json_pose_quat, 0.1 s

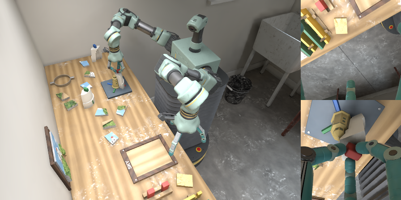R 453 -187 151, -4 0 -100, -100 1 4, 19, tips 0 -17 143, 16 8 144, -16 7 144. L 393 499 304, 0 0 -100, 0 -100 0, 142, tips 0 82 147, 71 -41 147, -71 -41 147. Base. Camera 704 852 994, -29 -62 -73, -91 40 2
{"right": {"position": [0.453, -0.187, 0.151], "rotation": [0.013, 0.704, -0.710, -0.012], "gripper": 0.019, "thumb": [0.000, -0.017, 0.143], "index": [0.016, 0.008, 0.144], "middle": [-0.016, 0.007, 0.144]}, "left": {"position": [0.393, 0.499, 0.304], "rotation": [0.000, 1.000, -0.001, -0.002], "gripper": 0.142, "thumb": [0.000, 0.082, 0.147], "index": [0.071, -0.041, 0.147], "middle": [-0.071, -0.041, 0.147]}, "base": [0.000, 0.000, 0.000]}

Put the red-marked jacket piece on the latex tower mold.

{"right": {"position": [0.456, -0.209, 0.182], "rotation": [0.014, 0.742, -0.670, -0.012], "gripper": 0.037, "thumb": [0.000, -0.027, 0.146], "index": [0.025, 0.014, 0.146], "middle": [-0.024, 0.014, 0.146]}, "left": {"rotation": [0.001, 1.000, -0.001, -0.001]}}
